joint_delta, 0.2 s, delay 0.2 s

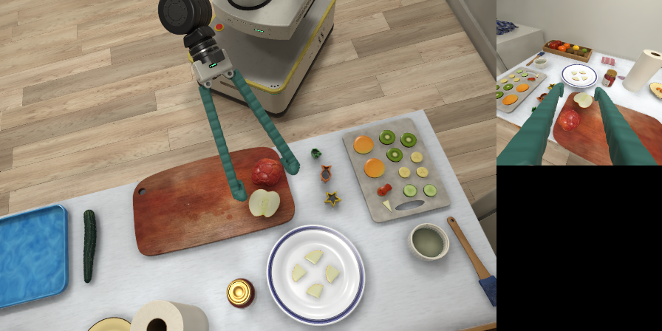R joints -22 19 117 99 26 58, 864 514 124, 46 65 -60, 82 -57 1, 112. Torso joints 120. Camera 1111 717 937, -29 -29 -91, -47 87 -12

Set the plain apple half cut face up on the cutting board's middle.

R490514493534455508500
